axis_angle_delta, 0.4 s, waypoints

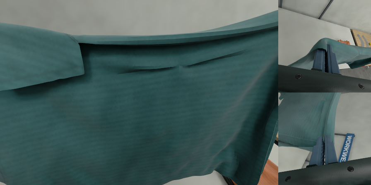R 330 -275 1520, 40 77 -50, 15 48 86, 4. L 332 257 1497, 76 -44 -49, -30 -89 34, 3. Base. Head 0 22. Camera 122 0 1466, 93 0 -38, 0 -100 0

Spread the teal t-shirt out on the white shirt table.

right rotation: -0.43 -0.90 -0.10 0.1; gripper: 0.4
left position: -0.1 0.0 -0.1; rotation: 0.14 -0.99 -0.06 0.4; gripper: 0.5
base: 0.0 0.0 0.0
head: 0.0 3.8
